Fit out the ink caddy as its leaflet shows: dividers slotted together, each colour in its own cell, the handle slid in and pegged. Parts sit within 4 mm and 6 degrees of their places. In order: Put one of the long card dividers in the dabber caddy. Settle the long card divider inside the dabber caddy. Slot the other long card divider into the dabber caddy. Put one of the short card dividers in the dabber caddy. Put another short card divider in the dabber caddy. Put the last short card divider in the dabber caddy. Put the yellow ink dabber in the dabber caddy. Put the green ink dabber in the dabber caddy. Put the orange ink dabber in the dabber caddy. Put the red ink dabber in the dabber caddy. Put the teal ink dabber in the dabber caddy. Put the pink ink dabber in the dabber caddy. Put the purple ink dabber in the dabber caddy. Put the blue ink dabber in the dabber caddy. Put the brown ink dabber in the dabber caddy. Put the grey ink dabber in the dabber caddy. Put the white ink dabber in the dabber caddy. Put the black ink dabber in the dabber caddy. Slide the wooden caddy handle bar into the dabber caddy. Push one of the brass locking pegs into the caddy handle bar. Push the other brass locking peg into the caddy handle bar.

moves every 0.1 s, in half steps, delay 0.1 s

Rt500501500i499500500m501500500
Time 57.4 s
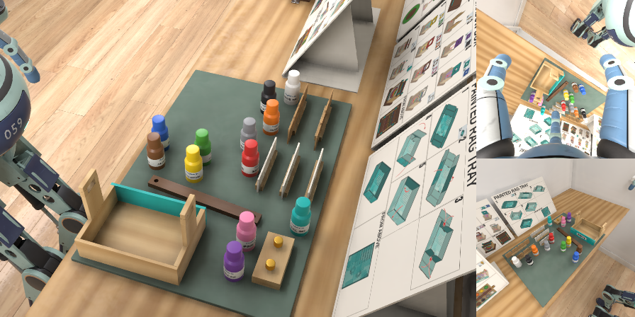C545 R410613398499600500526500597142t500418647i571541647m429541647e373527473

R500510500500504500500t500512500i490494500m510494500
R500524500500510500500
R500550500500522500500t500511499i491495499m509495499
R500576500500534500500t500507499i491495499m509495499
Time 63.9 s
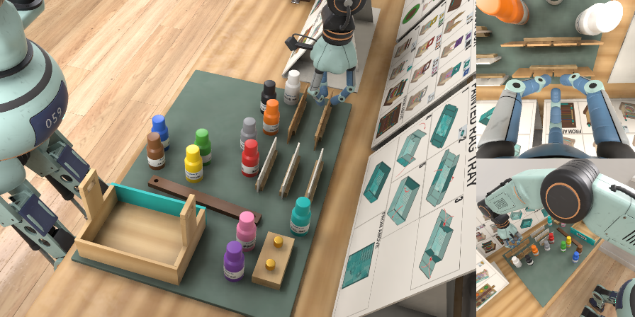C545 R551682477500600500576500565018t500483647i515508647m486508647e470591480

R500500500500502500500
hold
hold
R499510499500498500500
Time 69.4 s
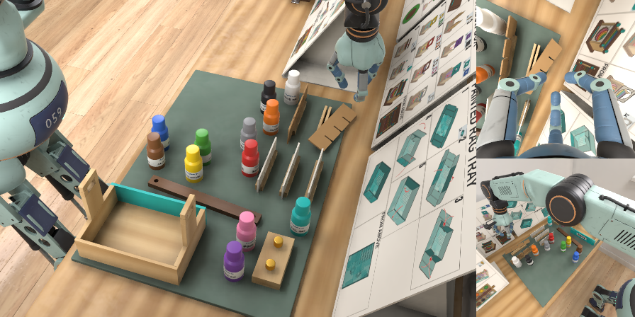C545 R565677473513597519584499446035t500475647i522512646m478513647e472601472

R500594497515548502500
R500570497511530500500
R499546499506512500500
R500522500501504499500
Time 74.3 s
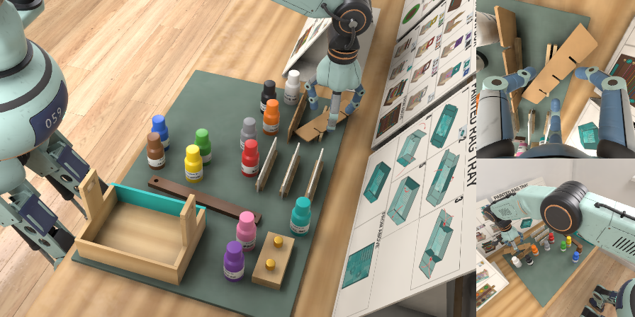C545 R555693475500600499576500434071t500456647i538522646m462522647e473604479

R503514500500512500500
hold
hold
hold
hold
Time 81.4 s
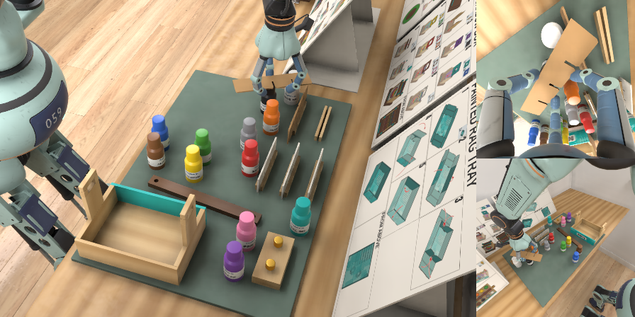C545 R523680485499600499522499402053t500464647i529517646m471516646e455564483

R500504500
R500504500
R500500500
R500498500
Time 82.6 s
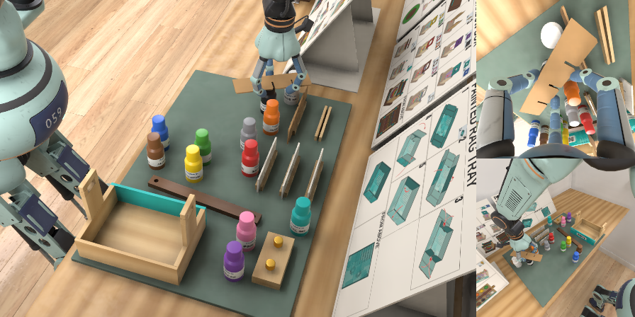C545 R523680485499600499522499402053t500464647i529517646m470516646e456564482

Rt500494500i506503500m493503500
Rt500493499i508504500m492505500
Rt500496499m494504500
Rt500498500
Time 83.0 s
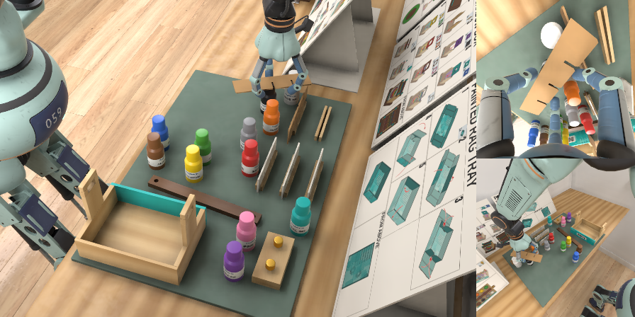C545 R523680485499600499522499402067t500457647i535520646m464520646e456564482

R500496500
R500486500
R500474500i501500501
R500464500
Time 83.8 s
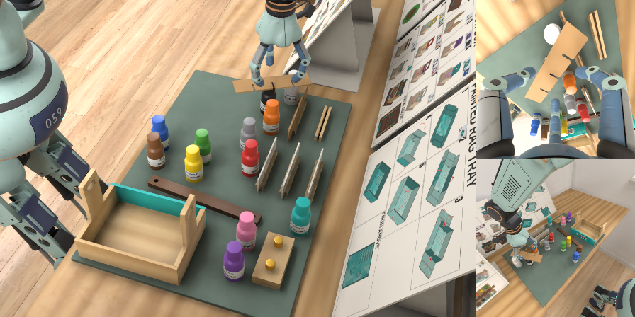C545 R523670485500600499522499402072t500456647i538522647m462521646e451558482

hold
hold
R500500497504496502500t500503500i498499500m502499501
R502500493511490503500t500512500i489494500m510494501
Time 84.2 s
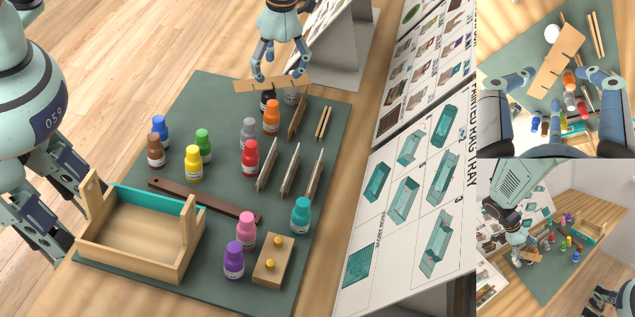C545 R523669485499600500522500403072t500456647i538522647m462522646e451559482

R506500489521482502500t500512500m510494500
R508500485530476502500t500513500i489494500m511494500
R508500482532472503500t500513500i489494500m511493500
R508502482535472500500t500513500i489494500m511494500
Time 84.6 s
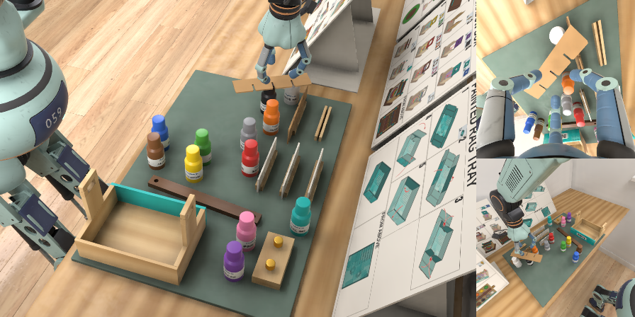C545 R524669483496599517536517408046t500470647i527516647m473516647e454562476

R508502482537472498500t500509500
R508502482537472498500t500505499i494496498m506497498
R508502482537472496500t500503500i496497500m504498500
R508502485537474493500t500504498i496497498m504498498
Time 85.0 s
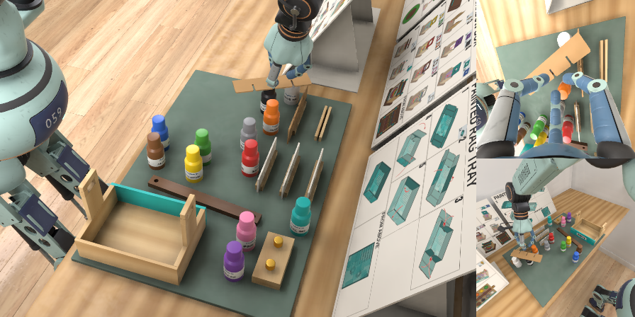C545 R526669480491591541554539426024t500481647i518510646m482510646e458570467

R506502483538476491500t500501500i498499500m502499500
R508504482538476491500t500503499i496498499m503498499
R508504482537476490500t500498501i501501501m498501501
R508504485539478489500t500502499i497498499m503498499
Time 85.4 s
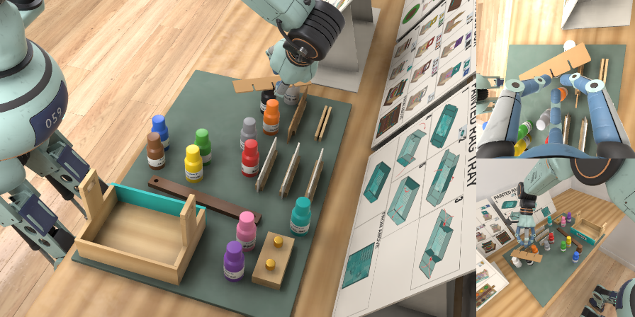C545 R527669477486577563569553451017t500484646i514508646m485509646e463582459

R506504486539480486500t500499501i501501501m499500501
R505506485540482484500
R506506486540484484500
R505510487540484484500
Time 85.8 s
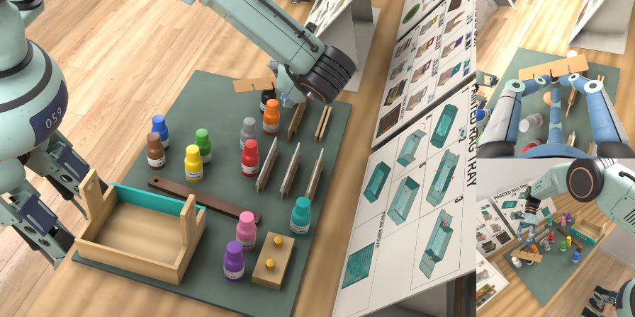C545 R528669474483557580581555478018t500483647i514509647m485508646e466599451

R503516494539486483500
R501524499536490483500
R500532500523494489500
R499536501
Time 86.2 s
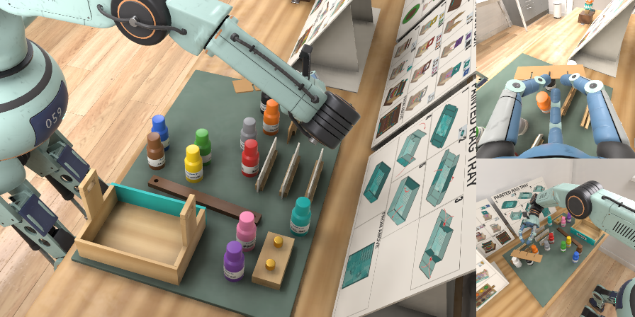C545 R529672473481537591588547500019t500483647i515509647m485509647e468618447

R499524501503500500500
hold
R500502500
hold
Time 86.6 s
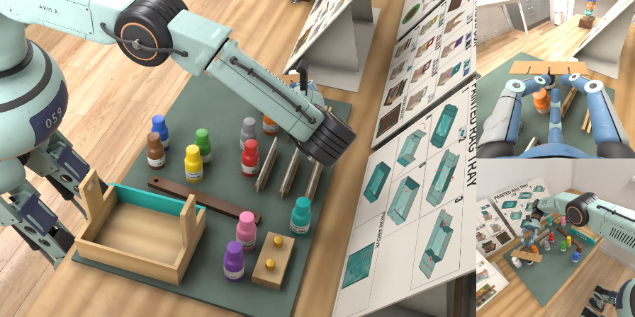C545 R529676473481535592588547501019t500483647i515509647m485509647e468622447

hold
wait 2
R500502508
R497506517
R495508524501502501500
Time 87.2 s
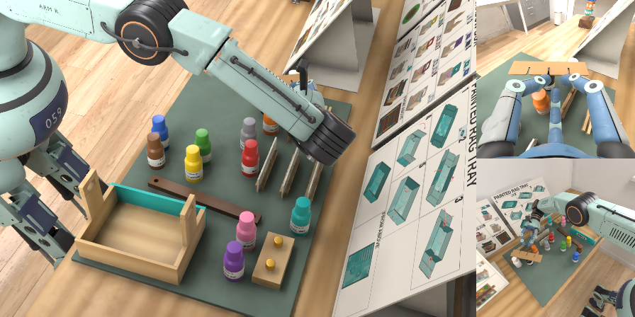C545 R529677475481534592588547501019t500483647i515509647m485509647e468620448

R495508527
R495508524
R497508520
R497506520
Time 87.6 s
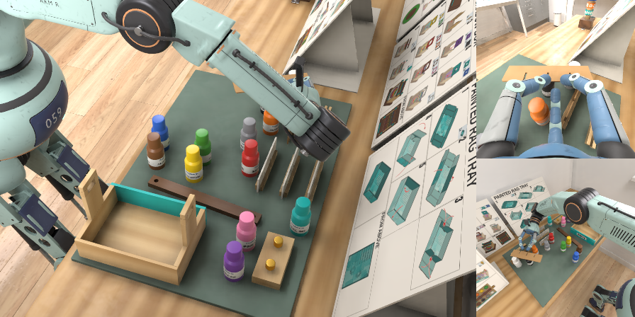C545 R528679480481534592588547501019t500483647i515509647m485509647e469616450

R497506517499502501500
R497506514
R497504514500500500500
R498502510
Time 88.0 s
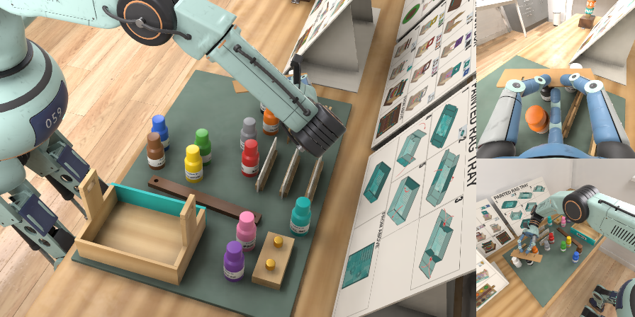C545 R527680483482534592588548500019t500483647i515509647m485509647e469614452

hold
hold
Rt500506500i496497500m504498500
hold
Rt500506500i495497500m505498500
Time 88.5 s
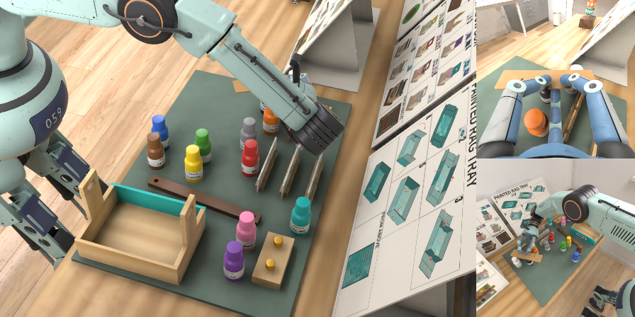C545 R527680484482534592588548500013t500487647i513507647m487507647e469613452

Rt500504500i496498500m505497500
Rt500505498i495497498m505497498
Ri495497497m505497497
Rt500506497i494497497m505497497
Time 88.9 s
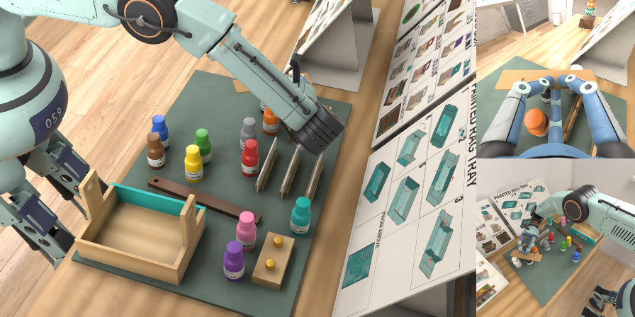C545 R527680484482534592588548500006t500490647i510504646m490506647e469613452

hold
Ri495499498m505497498
Rt500505498i494499498m506496497
Rt500506498
R500498500t500506497i493498497m507495496
R500492500
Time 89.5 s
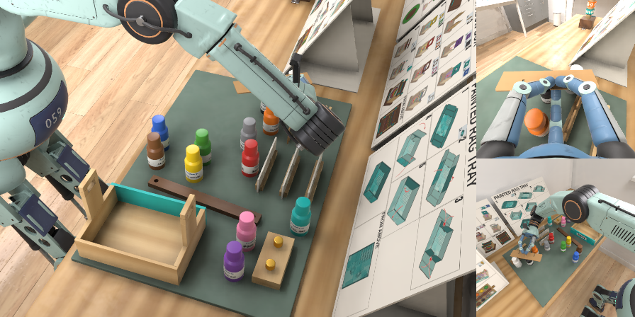C545 R527680484482534592588548500004t500491647i508503646m490506647e469613452

R501486499t500503498i496500498m504496497
R501482499i497500499m504497498
R500482500i498500499
R501482501i497500499
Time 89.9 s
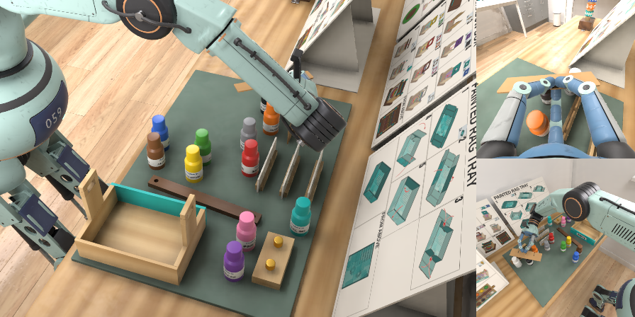C545 R527676484482534592588548500003t500491646i508503646m491506646e469610452

R501472501497500500500
R500456500494500500500
R499454501486500497500
R499472501473500495500
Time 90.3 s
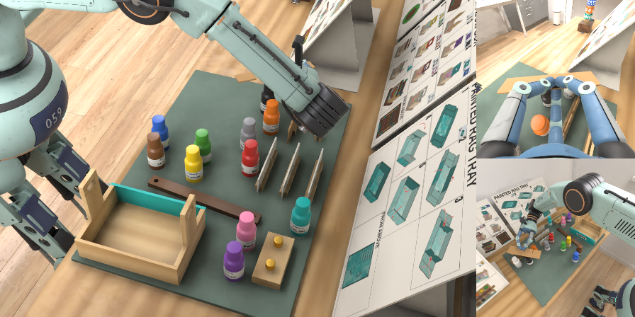C545 R527669484482539590588547497003t500491646i508503646m491507646e468601453

R501482501466500493500
R501486501463498493500
R500486503462498492500t500503499i496499498m504496498
R500488503462500492500t500504499
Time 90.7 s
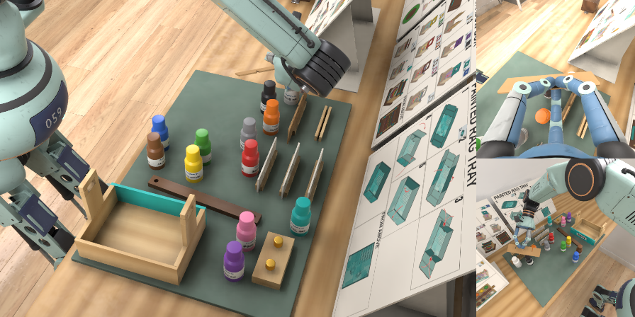C545 R527666484485562577591539486003t500491646i508503646m491506646e464585458

R500488503461500493500
R500486503461500493500t500503498
R498486504463500493500t500502499i497500499m503497499
R500488503463500493500i498501499m502498499
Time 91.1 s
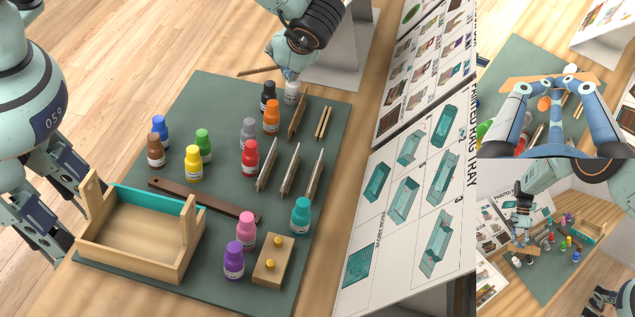C545 R527664484489582556593529476002t500491646i508503646m491506646e459572466

R500488503462500492500t500501499i499501499m501498499
R498488504462500492500i499501500
R498488504463500493500i499501500m501498499
R500488506462500494500t500502499i497500499m503497498
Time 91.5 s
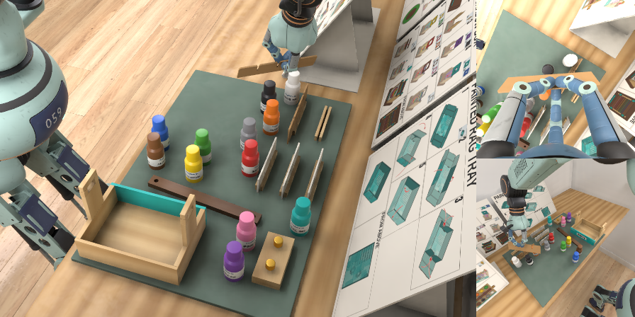C545 R527662484494595532594516470004t500491646i508503646m490506647e454563473

R500490506461500493500t500505498i495498497m506496497
R498492504463500493500i494498497
R498492504469500493500
R500494503477500496500
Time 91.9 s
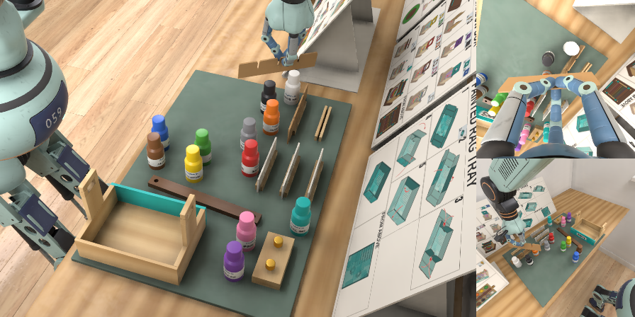C545 R527660484499600506595503468002t500492646i507503645m491506646e451558480

R501496501487500498500t500503499i497499499m504497498
Rt500502499m503497498
hold
Ri498500499
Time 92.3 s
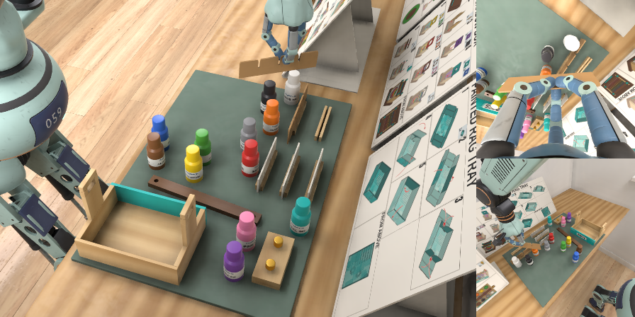C545 R527660484500600500595500468003t500492646i508503646m491506646e450557482

Rt500502499m502498499
R493500493t500501499i499500499
R485500481499502499500
R470500462499504499500
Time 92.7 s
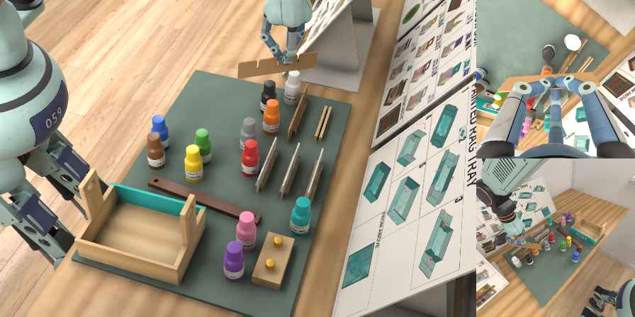C545 R526660482500600500594500467003t500491646i508503645m490506647e449556481

R453500438499506501500t500503499i497499499m504497498
R442498423499508501500
R436498417497510500500i496499499m505497498
R435500416497508500500t500504498i496499498m505497497
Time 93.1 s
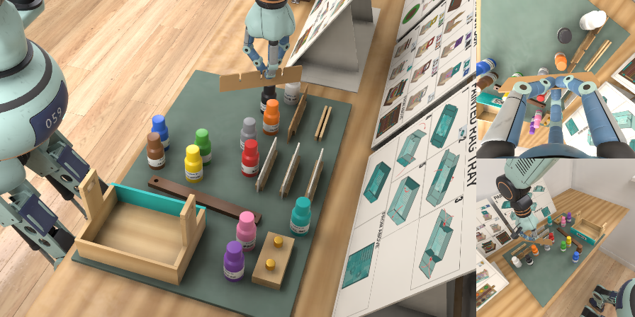C545 R514660466500600499592499462003t500491646i508503646m491506646e441549475

R436500417497508500500
R436500414496508501500t500503499i497499499m504497498
R436500417497508503500t500502499i498500499m503498499
R436500417499508501500
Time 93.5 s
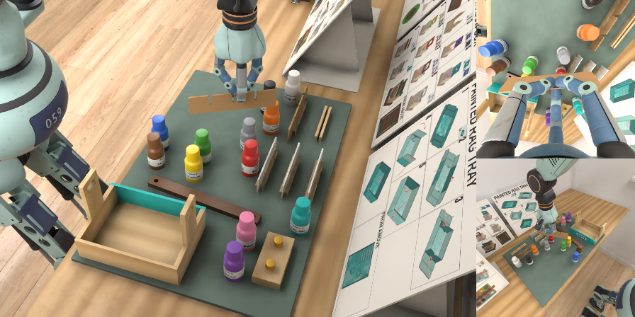C545 R499660448500600497590499456003t500492646i508503646m491507647e433544469

R438498419497510500500i498500499m502498499
R436498417496510501500t500501500i499500500
R438500416496508501500i499501500m501498499
R436502417497508500500m501499499
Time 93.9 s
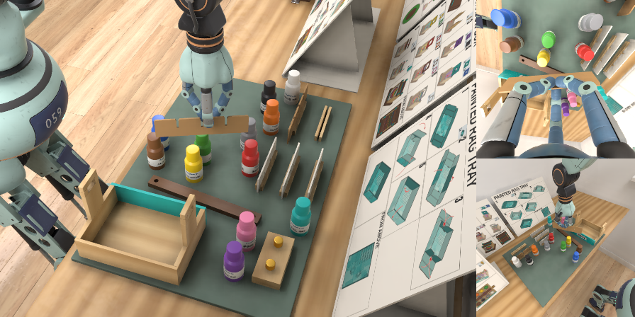C545 R486660430500600496587498450003t500491647i508503646m491507647e427541464

R435502416497508500500t500501499
R436508417496508501500i500501500
R438520419496510501500
R447540429497510500500
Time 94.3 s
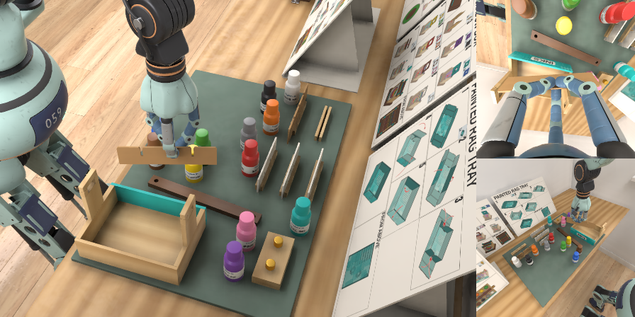C545 R472662412500600494583496445004t500491646i508504646m490507647e423541457

R458562443497510500500t500502499i498499498m503498498
R472566464496510501500i496498498m505497498
R488554484496506501500t500503499
R497532497497504500500t500504498i495497498m507496497
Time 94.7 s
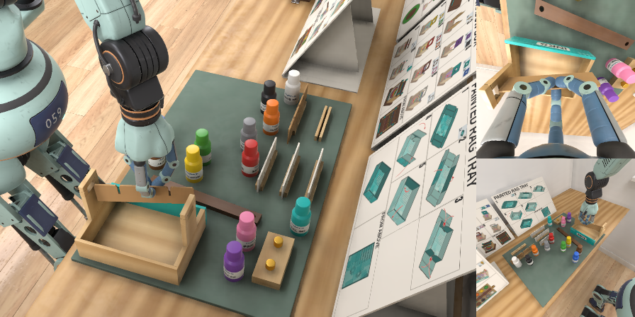C545 R465674403500600493580496440003t500492646i508503645m491507647e426546449

R500514500i496498498m505497497
Rt500502499i497499499m504498498
hold
Ri498500499m503498498
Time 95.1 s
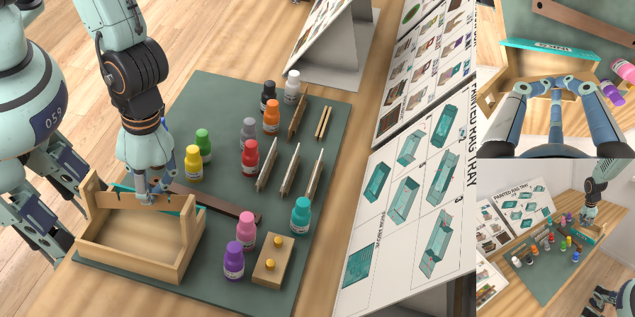C545 R465676403500600492579495439003t500492646i508503646m491507646e427547448

Rm502498499
Rt500501499i498500499
Rm502499499
hold
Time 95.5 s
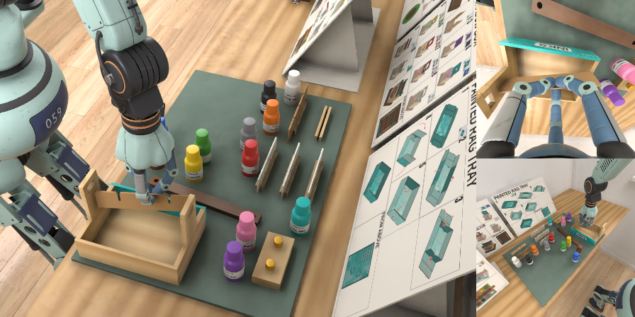C545 R465676403500600492579495439003t500491646i508503646m490507647e427547449

Rt500503499i497499498m504498498
hold
R500504500i496499498m505497497
R503512500498504504500
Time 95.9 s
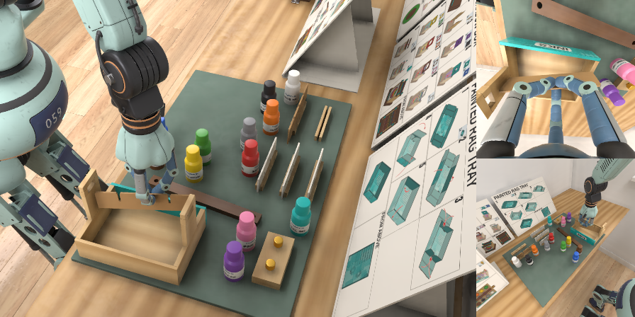C545 R465676403500600492579495439003t500492646i508503645m491507646e427547448

R503528500500506506500i497500499m504497498
R501548499
R499550499500508500500
R500538497500522500500i497499499
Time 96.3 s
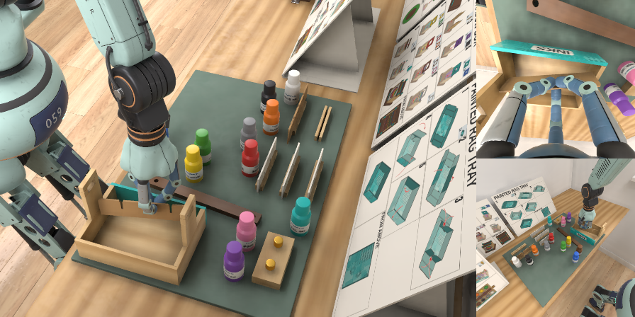C545 R465685403497600492576497435003t500492646i508503645m491507646e432552445

R501526499500530500500
R503514497500532500500
R500510497500524500500
R499508499t500502499
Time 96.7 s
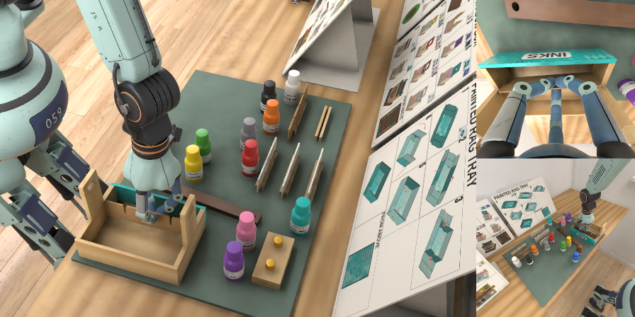C545 R466689402495600493561497421003t500492646i508503646m491507646e435555443

R500506500i498500499m503498498
Rt500501499
Rm502498499
Rm503498499
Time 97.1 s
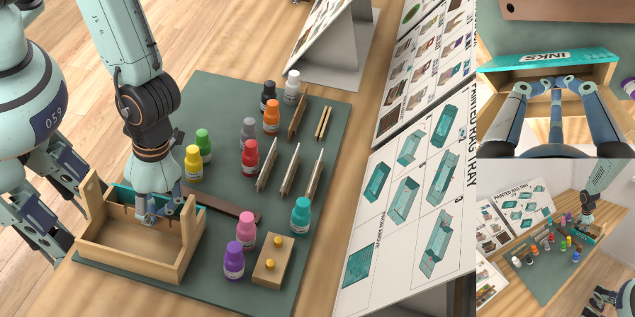C545 R466690402495600493560497420003t500492646i508503646m491507646e435556442

Rt500503499i497499498m504497498
Rt500501500i498500500m502498499
Rt500500501i500500501m500500499
Rt500497500i502501500m498501500
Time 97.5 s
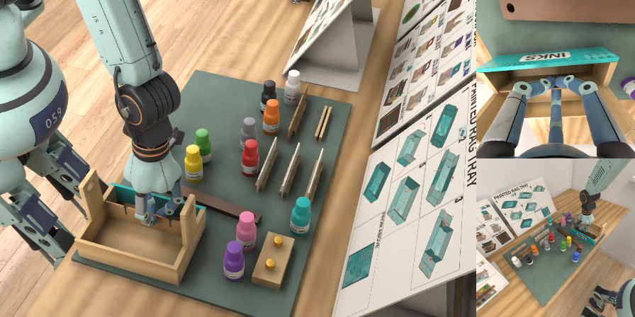C545 R466690402495600493560497420004t500491646i508503646m490507647e435556442

Rt500496500i504502500m496502500
Rt500493500i505504500m495503500
Ri505504501m496501500
Rm498500500
